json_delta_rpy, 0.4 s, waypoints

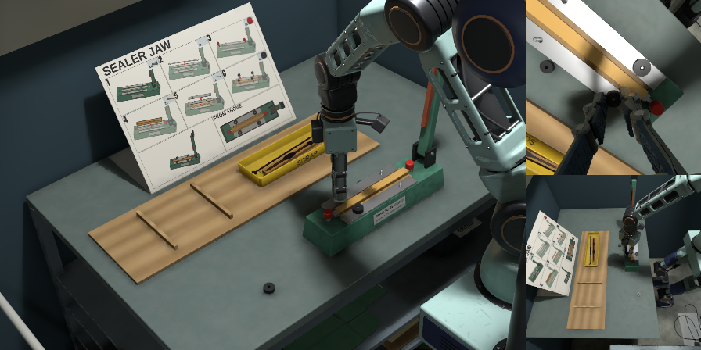R 460 13 88, 1 0 -100, -82 57 -1, 20. Base. Camera -523 875 1151, 65 -45 -61, -61 -79 -8

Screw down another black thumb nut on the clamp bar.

{"arm": {"position": {"x": -0.7, "y": 1.2, "z": 0.0}, "rotation": {"roll": 0.0, "pitch": 0.0, "yaw": -30.7}, "grip": 0.08}, "base": {"forward": 0.1, "left": -0.1, "turn_left": 0.0}}
